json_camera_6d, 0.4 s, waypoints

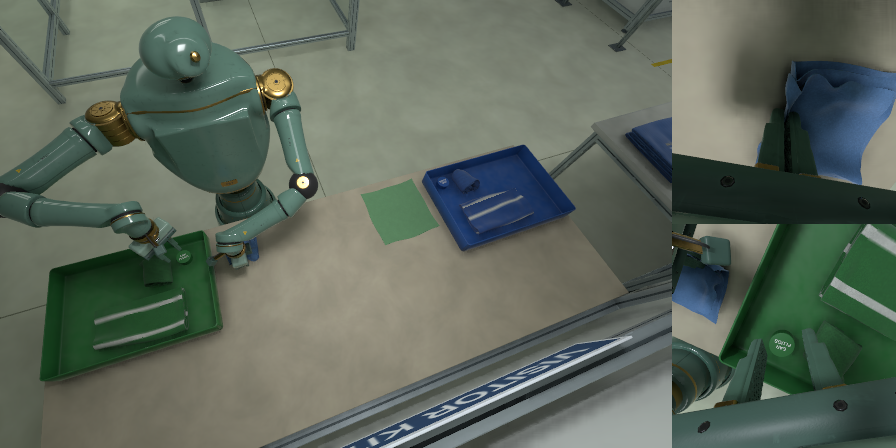R -513 90 945, 8 51 85, -51 76 -41, 36. L -345 131 1133, -7 37 93, -33 -89 33, 3. Base. Camera 1094, 4 -46 -89
{"right": {"position": [-0.513, 0.090, 0.945], "rotation": [0.858, 0.403, -0.319, -0.508, 0.757, -0.411], "gripper": 0.036}, "left": {"position": [-0.345, 0.131, 1.133], "rotation": [-0.942, 0.281, -0.185, -0.328, -0.886, 0.328], "gripper": 0.003}, "base": [0.000, 0.000, 0.000]}

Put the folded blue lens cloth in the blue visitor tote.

{"right": {"position": [-0.513, 0.091, 0.945], "rotation": [0.858, 0.403, -0.319, -0.508, 0.757, -0.411], "gripper": 0.036}, "left": {"position": [-0.346, 0.128, 1.134], "rotation": [-0.942, 0.280, -0.187, -0.329, -0.885, 0.330], "gripper": 0.003}, "base": [0.000, 0.000, 0.000]}
